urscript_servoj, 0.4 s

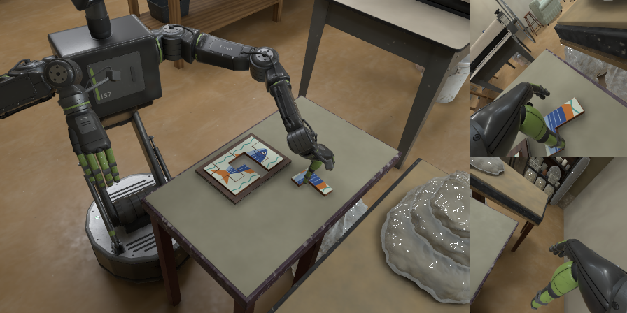R joints 112 47 -79 117 -99 94 -111, 448 -156 315, 0 0 -100, 100 0 0, 96, tips 15 -12 123, 21 106 124, 4 106 125, -13 107 122, -28 104 102. L joints 89 42 -107 60 65 -90 116, 571 463 46, -1 0 -100, 8 -100 0, 93, tips 15 7 124, 24 -101 125, 7 -101 126, -10 -40 66, -22 -39 59. Torso joints 334. Base. Camera 1149 -254 1006, -58 39 -71, 53 85 3
servoj([1.9574, 0.8159, -1.3837, 2.0379, -1.7310, 1.6480, -1.9419]) # right
rq_move(0) # right
set_thumb([0.015, -0.012, 0.123]) # right
set_index([0.021, 0.106, 0.124]) # right
set_middle([0.004, 0.106, 0.125]) # right
set_ring([-0.013, 0.107, 0.122]) # right
set_little([-0.028, 0.104, 0.102]) # right
servoj([1.5532, 0.7363, -1.8728, 1.0407, 1.1268, -1.5665, 2.0240]) # left
rq_move(7) # left
set_thumb([0.015, 0.007, 0.124]) # left
set_index([0.024, -0.101, 0.125]) # left
set_middle([0.007, -0.101, 0.126]) # left
set_ring([-0.010, -0.040, 0.066]) # left
set_little([-0.022, -0.039, 0.059]) # left
set_torso([0.334])
set_base([0.000, 0.000, 0.0000])

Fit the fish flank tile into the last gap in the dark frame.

servoj([1.9607, 0.8145, -1.3819, 2.0337, -1.7272, 1.6504, -1.9447]) # right
servoj([1.5586, 0.7338, -1.8899, 1.0365, 1.1344, -1.5498, 2.0299]) # left
rq_move(11) # left
set_thumb([0.015, 0.006, 0.124]) # left
set_index([0.024, -0.100, 0.125]) # left
set_middle([0.007, -0.100, 0.126]) # left
set_little([-0.021, -0.039, 0.058]) # left
set_torso([0.332])
set_base([0.000, 0.000, 0.0002])
